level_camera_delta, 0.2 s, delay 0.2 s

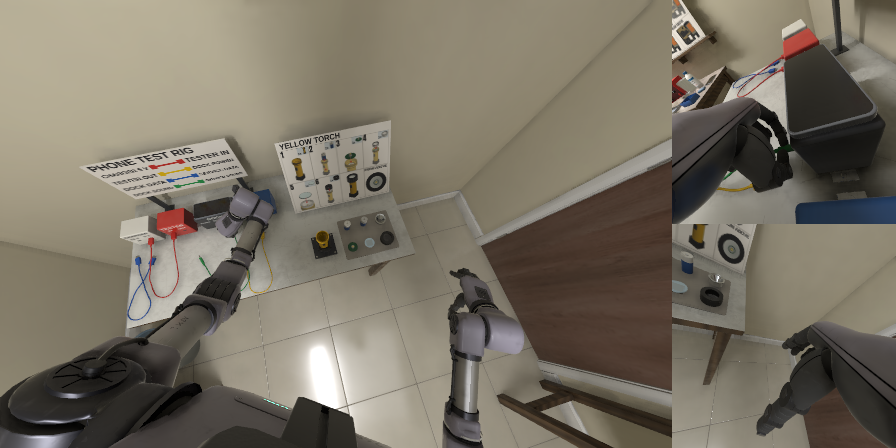R 377 744 60, 0 100 0, 30 0 96, 96, tips 15 -12 123, 26 105 124, 5 106 125, -16 106 122, -40 102 103. L -409 844 318, -7 99 13, 85 0 52, 0, tips 15 -38 107, 22 -55 109, 5 -45 62, -12 -43 55, -28 -40 50. Base. Head 17 69. Camera 876, 0 93 36, 100 0 0

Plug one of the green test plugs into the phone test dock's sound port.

R500500501t500500500 L497497514500499500501t504485492i499515489m500501500r500500500l500500500 B500500500
